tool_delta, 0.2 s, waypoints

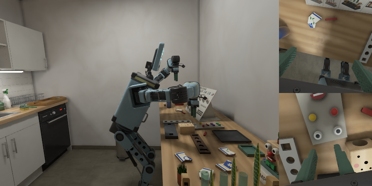R 399 351 1119, -1 100 -1, -1 -1 -100, 34. L 371 97 1541, 0 100 0, -11 0 -99, 110. Base. Camera 451, -1 14 99, 100 5 0

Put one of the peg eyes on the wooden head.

R515485526500501499500 L500500500 B500500500
